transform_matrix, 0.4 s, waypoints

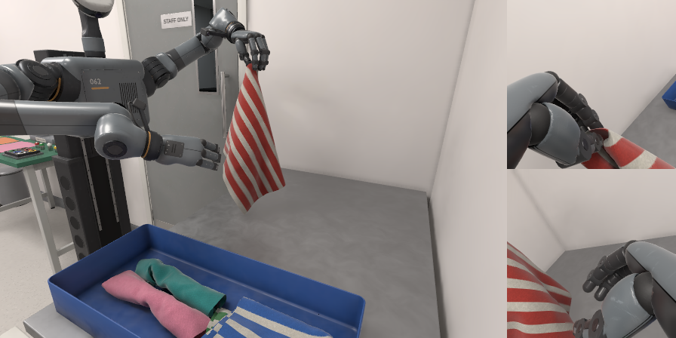R 560 -79 1064, -16 88 -45, 98 18 0, 34, tips 16 22 124, 26 72 125, 6 72 125, -15 72 121. L 579 147 1279, 35 -13 -93, -87 33 -38, 0, tips 17 -42 122, 24 -56 124, 6 -58 124, -13 -52 121. Base. Camera 1004 -626 1260, -46 83 -32, 88 48 0
right matrix: -0.084 0.984 -0.157 0.560 0.447 0.179 0.877 -0.079 0.891 0.004 -0.455 1.064; gripper: 0.034; thumb: 0.016 0.022 0.124; index: 0.026 0.072 0.125; middle: 0.006 0.072 0.125; ring: -0.015 0.072 0.121
left matrix: -0.350 -0.868 0.353 0.579 -0.937 0.325 -0.129 0.147 -0.003 -0.376 -0.927 1.279; gripper: 0.000; thumb: 0.017 -0.042 0.122; index: 0.024 -0.056 0.124; middle: 0.006 -0.058 0.124; ring: -0.013 -0.052 0.121
base: 0.000 0.000 0.000

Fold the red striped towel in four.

right matrix: -0.106 0.974 -0.201 0.571 0.442 0.227 0.868 -0.078 0.891 0.003 -0.454 1.065; gripper: 0.033
left matrix: -0.560 -0.770 0.307 0.575 -0.828 0.519 -0.210 0.145 0.003 -0.372 -0.928 1.280; thumb: 0.019 -0.057 0.116; index: 0.023 -0.046 0.120; middle: 0.006 -0.053 0.122
